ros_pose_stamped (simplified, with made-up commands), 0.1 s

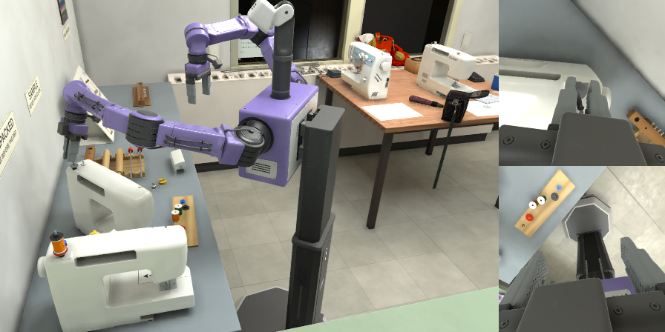R 359 1 446, 0 0 -100, 0 -100 0, 94. L 644 375 310, 12 31 -94, 95 -32 1, 17. Base. Camera -374 1258 973, 34 -80 -49, -92 -40 2
right_pose: {position: {x: 0.3594, y: 0.0014, z: 0.4456}, orientation: {x: 1.000, y: 0.000, z: 0.000, w: 0.000}}
right_gripper: {position: 0.0940}
left_pose: {position: {x: 0.6443, y: 0.3746, z: 0.3103}, orientation: {x: -0.800, y: -0.576, z: -0.139, w: 0.091}}
left_gripper: {position: 0.0166}
base: {forward: 0.0000, left: 0.0000, turn_left: 0.000}

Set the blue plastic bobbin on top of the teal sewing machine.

right_pose: {position: {x: 0.3591, y: 0.0012, z: 0.4455}, orientation: {x: 1.000, y: 0.000, z: 0.000, w: 0.000}}
left_pose: {position: {x: 0.6235, y: 0.3403, z: 0.3192}, orientation: {x: -0.801, y: -0.577, z: -0.134, w: 0.084}}
base: {forward: -0.0002, left: 0.0000, turn_left: 0.000}
